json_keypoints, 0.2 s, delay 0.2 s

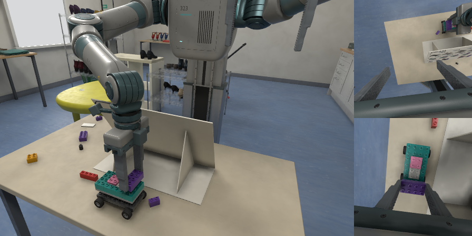R 676 19 852, 0 0 -100, -100 0 0, 63. L 551 286 1215, 0 0 -100, 0 -100 0, 128. Base. Camera 1050 301 1249, -84 -34 -42, -39 92 3
{"right": {"points": [676.5, 19.9, 972.3, 717.7, 19.7, 852.3, 635.2, 19.3, 852.3]}, "left": {"points": [551.2, 286.1, 1335.4, 551.0, 212.1, 1215.4, 551.0, 360.1, 1215.4]}, "base": [0.0, 0.0, 0.000]}

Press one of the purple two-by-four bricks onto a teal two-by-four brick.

{"right": {"points": [677.7, 19.2, 964.1, 710.4, 19.8, 844.0, 644.6, 19.4, 844.1]}, "left": {"points": [551.5, 286.4, 1335.2, 551.2, 212.4, 1215.2, 551.1, 360.4, 1215.2]}, "base": [0.0, 0.1, 0.000]}
